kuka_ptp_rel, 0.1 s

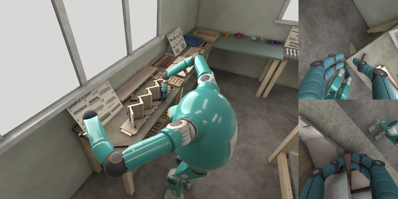R joints 80 83 -96 102 96 -50 -105, 425 -366 35, 2 13 -99, -73 68 8, 16, tips 0 -18 144, 12 16 147, -12 14 145. L joints 76 90 -57 101 -82 91 -10, 447 405 237, -1 1 -100, 76 -65 -1, 21, tips 0 20 146, 12 -19 147, -12 -18 146. Torso joints 464. Base. Camera -98 733 1064, 40 -65 -65, -86 -52 -1

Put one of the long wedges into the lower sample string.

R: PTP_REL {A1 0.18, A2 0.77, A3 -0.02, A4 0.87, A5 -0.70, A6 -0.06, A7 0.51}
R: GRIP(18.7)
